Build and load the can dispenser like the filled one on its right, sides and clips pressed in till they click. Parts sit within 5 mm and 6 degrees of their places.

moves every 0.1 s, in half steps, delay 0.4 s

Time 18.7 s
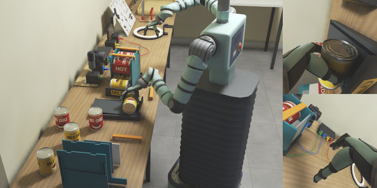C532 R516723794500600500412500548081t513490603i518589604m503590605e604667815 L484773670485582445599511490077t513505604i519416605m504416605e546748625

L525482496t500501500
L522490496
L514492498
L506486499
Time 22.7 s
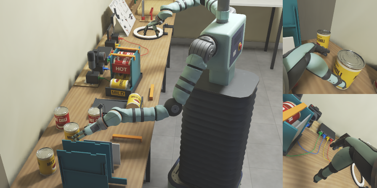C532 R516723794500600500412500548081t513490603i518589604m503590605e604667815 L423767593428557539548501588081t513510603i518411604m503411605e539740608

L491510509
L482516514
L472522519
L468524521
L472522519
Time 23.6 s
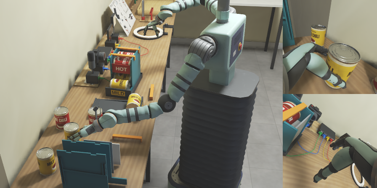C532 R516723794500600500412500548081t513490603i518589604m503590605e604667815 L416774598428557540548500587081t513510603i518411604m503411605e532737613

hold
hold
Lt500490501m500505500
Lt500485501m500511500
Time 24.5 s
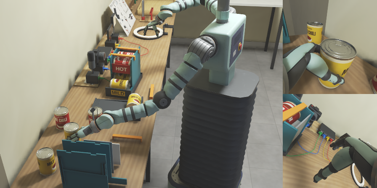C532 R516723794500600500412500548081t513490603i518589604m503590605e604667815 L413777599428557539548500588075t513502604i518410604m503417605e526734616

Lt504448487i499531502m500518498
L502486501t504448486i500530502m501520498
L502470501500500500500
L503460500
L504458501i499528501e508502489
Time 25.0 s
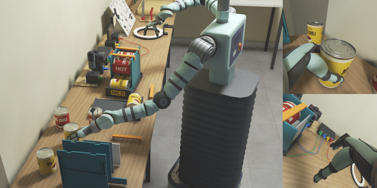C532 R516723794500600500412500548081t513490603i518589604m503590605e604667815 L413777599428557539548500588069t513500605i517417606m503418605e526734616

L504466501
L504480501
hold
Lt508447486m500519498
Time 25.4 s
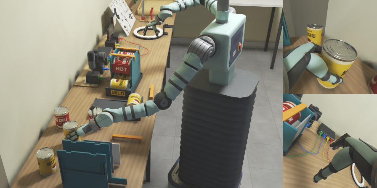C532 R516723794500600500412500548081t513490603i518589604m503590605e604667815 L413773599428558539548500588069t510500604i518418606m503419605e527735615

hold
hold
hold
L506490502t509447486i499526501
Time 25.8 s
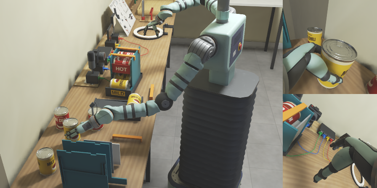C532 R516723794500600500412500548081t513490603i518589604m503590605e604667815 L413770599428558539548500588068t510500604i518419606m504419605e528735614

hold
hold
hold
L504474501497502498500
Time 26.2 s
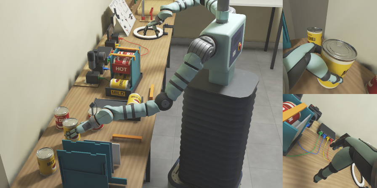C532 R516723794500600500412500548081t513490603i518589604m503590605e604667815 L413770599428558539548500588068t511500605i518419606m503419605e528735614

L506452502492506494500
L513430507484512491500
L524416515478518487500t504448485
L541412529471522482500
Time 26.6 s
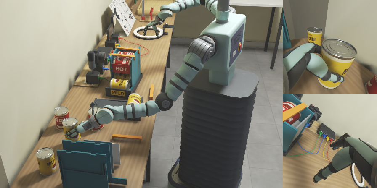C532 R516723794500600500412500548081t513490603i518589604m503590605e604667815 L413769599428558539548500588068t514500605i517418606m503420605e529735614

L559420542467526481500e523498465
L572438551465528480500e528502468
L580458557465528477500e526504477
L585476560463530476500e524506483
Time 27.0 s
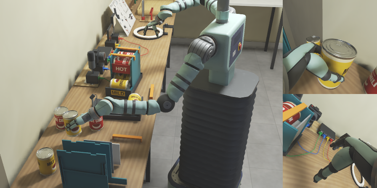C532 R516723794500600500412500548081t513490603i518589604m503590605e604667815 L415757601436567538556506583068t514500605i517418606m503420605e531735609

L585486563461530475500e521506488
L584492565460530474500e513504495
L582494568460532474500e508504503
L580496574460532474500t503448486i500526502e498508516
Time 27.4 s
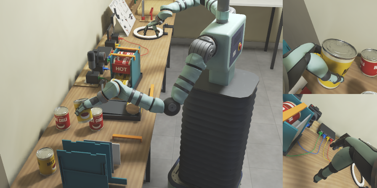C532 R516723794500600500412500548081t513490603i518589604m503590605e604667815 L430745611455585529572516567068t513500604i517418606m503420605e537736603

L574496579460530474500e487512532
L562496589461530475500e474514553
L549496596461530475500e467516574
L532498604461528475500e458512593
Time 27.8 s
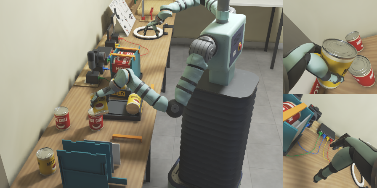C532 R516723794500600500412500548081t513490603i518589604m503590605e604667815 L449744625476597508588518544068t514500604i517418606m503420605e541737601

L518500609463526476500e456504603
L508508609466526478500
L501520602471524479500
L499536578476520483500
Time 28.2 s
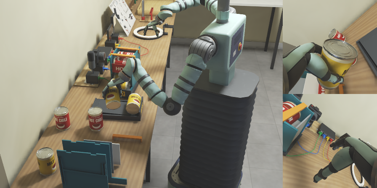C532 R516723794500600500412500548081t513490603i518589604m503590605e604667815 L463745643494598482598510518069t512500604i518417606m503420605e537740612

L500544549481516489500
L503538524489512492500t504447486i498526502m500519499
L503528507493508495500e489492492
L502512501
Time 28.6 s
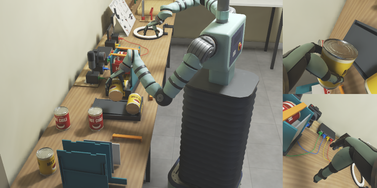C532 R516723795500600500412500548081t513490603i518589604m503590605e604667815 L465748665504590457600494499069t513500604i518417606m503420605e528740633

L501500498500500500500
hold
hold
hold
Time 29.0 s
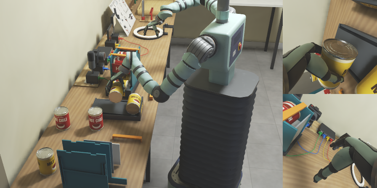C532 R516723794500600500412500548081t513490603i518589604m503590605e604667815 L465757672506584446599487490069t513500604i517417606m503420606e526738635

hold
hold
L502494497
hold
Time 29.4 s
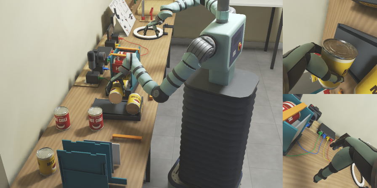C532 R516723794500600500412500548081t513490603i518589604m503590605e604667815 L464758672506584446599487490069t514500605i517417606m503420606e525738635

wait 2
L502508501
L500522500498502499500
L501534498t502447486i500525502m501519498
L503544500
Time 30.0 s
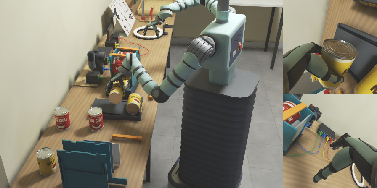C532 R516723794500600500412500548081t513490603i518589604m503590605e604667815 L464758672506584446599487490069t514500604i517417606m503420606e526738635

L501540498
L501532498
L503520500
L504510498t502458493i499518502m500515499
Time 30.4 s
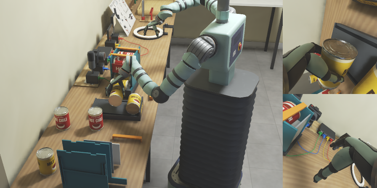C532 R516723794500600500412500548081t513490603i518589604m503590605e604667815 L464763672506583445598486489069t513500605i517417606m503420606e525738633

L503502500t500485500i500506501m500505500
Lt500501500i500499500m500499500
Lt500501500i500499500m500499500
Lt500501500i500499500m500498500
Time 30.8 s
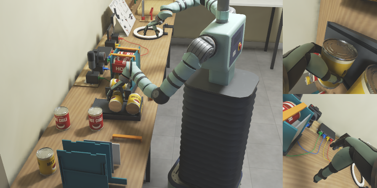C532 R516723794500600500412500548081t513490603i518589604m503590605e604667815 L464772672506583445598486490069t512500604i518418606m504420606e526738632

Lt500501500m500498500
L504492498
L511476498e498500499
L520460497t500499500
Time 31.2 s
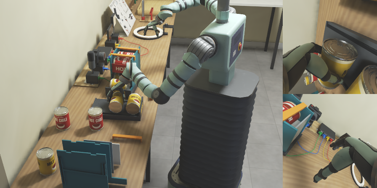C532 R516723794500600500412500548081t513490603i518589604m503590605e604667815 L464773672506583445598486489074t512503604i519415606m504418606e526738631

L522462496t500502500i499499500
L527474497
L528482495
L525484496i500501500m500499500
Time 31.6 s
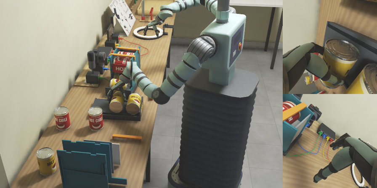C532 R516723794500600500412500548081t513490603i518589604m503590605e604667815 L465770672506583445598486489076t512504604i519415606m504416606e526738631

L521490498t501500501
L514492498i500500499
L507486497i500498499
L504478498
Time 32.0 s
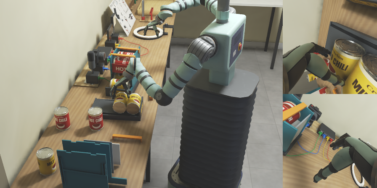C532 R517723794500600500412500548081t513490603i518589604m503590605e604667815 L470764671506584445598486489078t512506604i518415606m504416606e530741632

L501482498
hold
hold
hold
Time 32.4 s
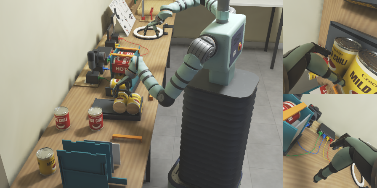C532 R516723794500600500412500548081t513490603i518589604m503590605e604667815 L473762671506584445598486489077t513506605i517418606m504416606e532743633

hold
hold
L501498498
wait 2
L500490500
L500484497
L495480487505496503500
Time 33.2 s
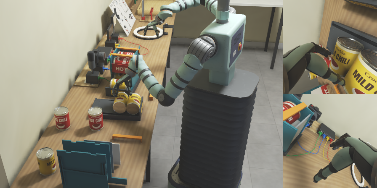C532 R516723794500600500412500548081t513490603i518589604m503590605e604667815 L473761671506583445598486489076t513506605i517419607m504416606e533743634

L489478470510488510500t500504499i500493498m499496499e496494478
L480478449517476522500i500492498m499495500e497494456
L471480430522468531500t500504499e503494441
L469480426526464533500e509494443
